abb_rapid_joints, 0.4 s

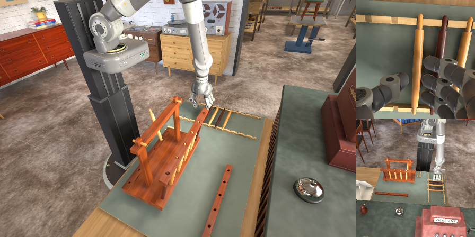R joints -21 52 5 117 -25 13 36, 462 197 861, 1 0 -100, 99 12 1, 20, tips 0 -23 176, 30 20 178, 0 20 178, -30 20 178. Torso joints 921. Base. Camera 856 -586 1500, -45 63 -64, 83 55 -5
MoveAbsJ [-21.5,51.8,5.1,117.0,-25.2,13.3,35.8], vmax, fine, tool0;
g_MoveTo 19.6;
Set_thumb [0.0,-23.0,175.9];
Set_index [30.3,20.4,177.9];
Set_middle [0.0,20.0,177.9];
Set_ring [-30.3,20.3,177.9];
Set_torso [920.8];
Set_base [0.0,0.0,0.0];

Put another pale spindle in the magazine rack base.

MoveAbsJ [-23.1,55.4,3.3,115.5,-24.3,9.9,37.5], vmax, fine, tool0;
g_MoveTo 12.1;
Set_thumb [0.0,-18.4,175.9];
Set_index [30.3,16.4,177.9];
Set_middle [0.0,16.0,177.9];
Set_ring [-30.3,16.3,177.9];
